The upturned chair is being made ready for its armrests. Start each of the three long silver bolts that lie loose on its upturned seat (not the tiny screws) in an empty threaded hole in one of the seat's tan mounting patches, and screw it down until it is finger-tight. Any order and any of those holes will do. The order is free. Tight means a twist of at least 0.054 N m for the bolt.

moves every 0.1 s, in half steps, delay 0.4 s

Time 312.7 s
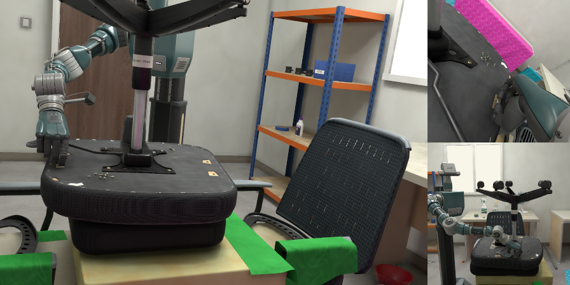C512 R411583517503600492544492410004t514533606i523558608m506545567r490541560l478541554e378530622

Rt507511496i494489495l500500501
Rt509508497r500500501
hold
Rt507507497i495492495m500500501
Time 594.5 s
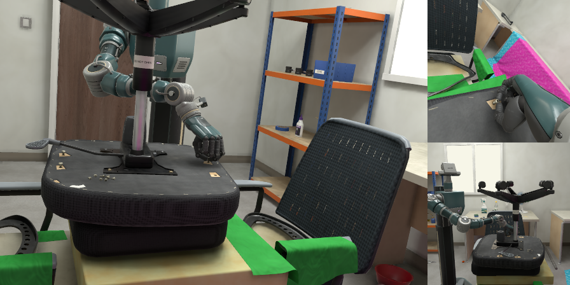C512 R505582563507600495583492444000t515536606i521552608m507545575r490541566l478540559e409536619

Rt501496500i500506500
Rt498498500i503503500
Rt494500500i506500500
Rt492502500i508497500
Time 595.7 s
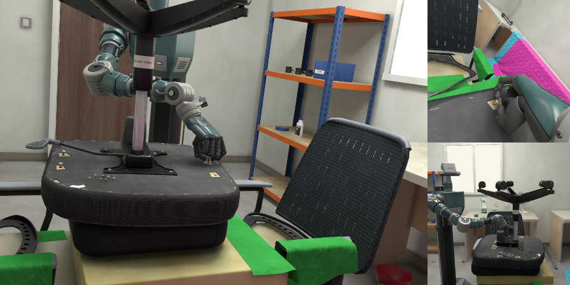C512 R505582563507600495583491445000t511535606i525552608m507545575r490541566l478540559e409536619

Ri496497498
Rt505502499i497497498
hold
Rt504502499i499497498
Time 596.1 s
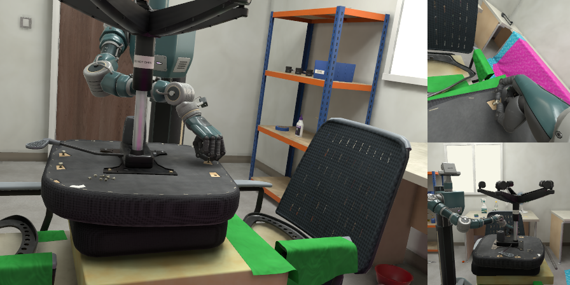C512 R505582563507600495583491445000t514536606i523552608m507545575r490541566l478540559e409536619

hold
Rt502498500i499502500
Rt502496500i499505500
Rt502496500i499506500
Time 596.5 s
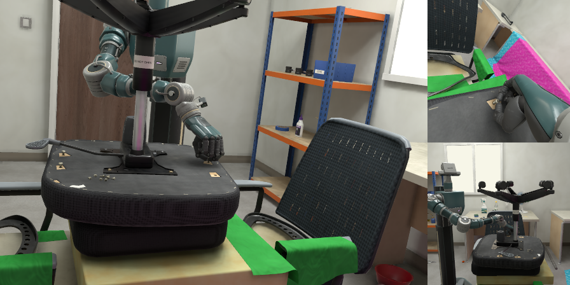C512 R505582563507600495583492444000t516535606i519552608m507545575r490541566l478540559e409536619

Rt499498500i501504500
Rt495500500i505501500
Rt492501500i508498500
Rt493502500i507497500
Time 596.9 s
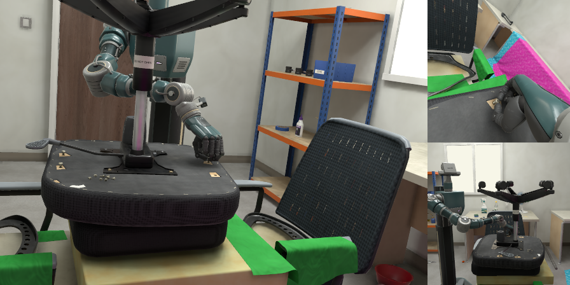C512 R505582563507600495583491445004t518531606i519556608m507545575r490541566l478540559e409536619

Rt497502500i503496500
Rt501504500i499495499
Rt503506499i496493498
Rt504505499
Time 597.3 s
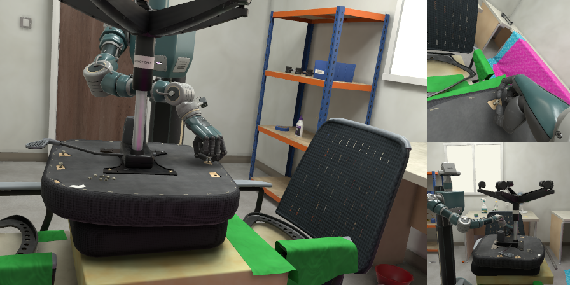C512 R505582563507600495583491445004t511532606i526556608m507545575r490541566l478540559e409536619

Ri497496498
Rt503502499
Rt504502499i497497498
Ri497497498
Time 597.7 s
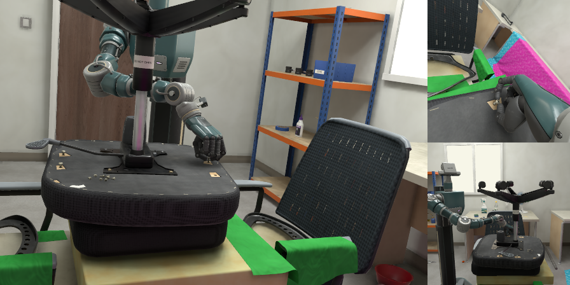C512 R506582563507600495583491445000t512536606i525551608m507545575r490541566l478540559e409536619

Rt505502499i497497498
Ri497497498
Rt505502498
hold
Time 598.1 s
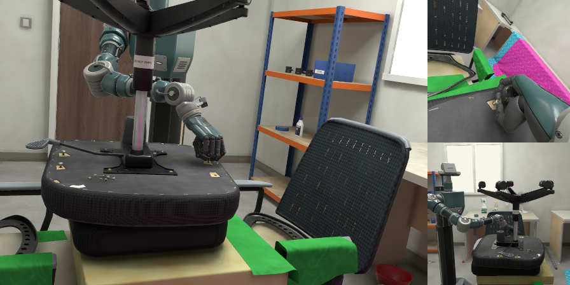C512 R505582563507600495583491444000t514536606i523552608m507545575r490541566l478540559e409536619

Rt503498500i500501500
Rt502497500i499504500
Rt502496500i499506500
R503498503t500497500i500505500
